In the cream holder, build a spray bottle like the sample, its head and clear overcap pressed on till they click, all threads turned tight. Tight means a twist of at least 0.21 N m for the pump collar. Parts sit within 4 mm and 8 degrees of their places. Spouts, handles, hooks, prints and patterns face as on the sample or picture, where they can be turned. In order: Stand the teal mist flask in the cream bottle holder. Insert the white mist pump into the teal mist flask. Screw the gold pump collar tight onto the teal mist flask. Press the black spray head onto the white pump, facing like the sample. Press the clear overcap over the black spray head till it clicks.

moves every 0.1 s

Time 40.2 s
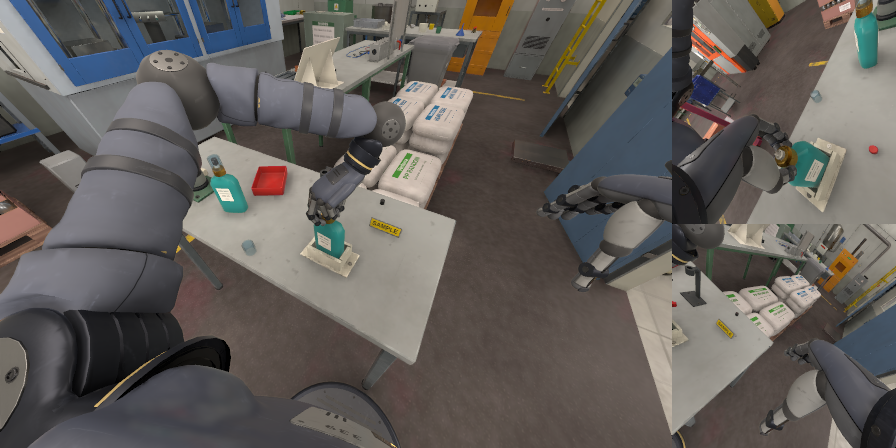C549 R577561290493600507526495597096t515488623i521606624m504606625r487607622l472604602e633553223 L497593336500600500591500542025t515473624i524433625m505433625r490457556l478458551e447528333

Lt500502500i500498500m500498500
Lt500503500i500497500m500497500
Lt500503500i500496500m500496500
Lt500509500i500492500m500492500r500502504l500502504
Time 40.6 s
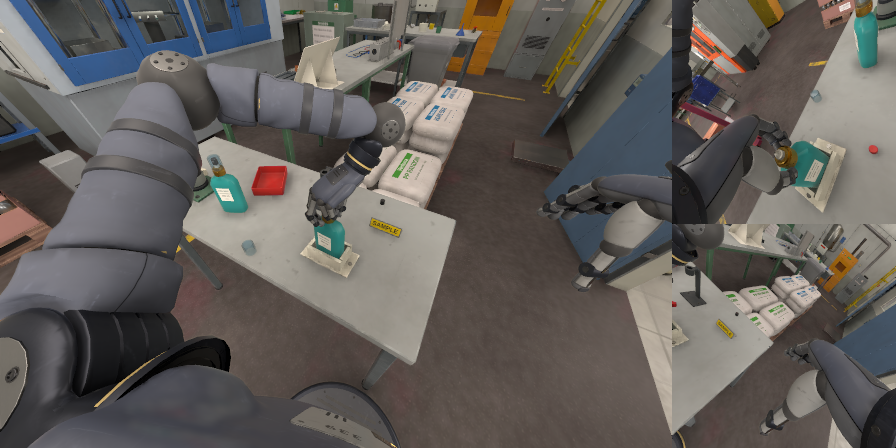C549 R577561290493600507526495597096t515488623i521606624m504606625r487607622l472604602e633553223 L497594336500600500591500542033t515477624i524429625m505429625r490457556l478458551e447528333

L499499500500497500500t500507500i500495500m501495500l500501503
L499499500500477500500t500504500r500502507l501502506e495498499
L500499500500456500500i499500500r500501504l501500503
L500498501500447500500r500500504l500500503e479504499
